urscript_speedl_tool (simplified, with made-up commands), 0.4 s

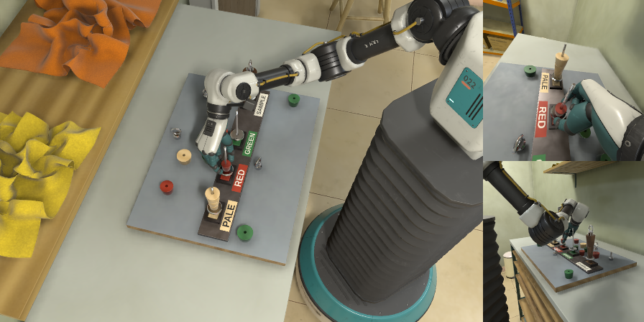R -44 1074 636, 30 93 -22, -60 0 -80, 19, tips 15 23 124, 15 71 125, 7 43 72, -10 40 64, -22 40 57. Base. Camera 1162, 0 86 52, 100 0 0

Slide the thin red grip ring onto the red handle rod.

speedl(in_tool([-0.104, -0.035, -0.034, 0.17, 0.00, -0.42]), a=5)
rq_move(185)
set_thumb([0.000, -0.011, 0.000])
set_index([0.000, 0.015, 0.000])
set_middle([0.000, 0.000, 0.006])
set_ring([0.000, 0.001, 0.003])
set_little([0.002, -0.001, 0.004])
set_base([0.000, 0.000, 0.000])
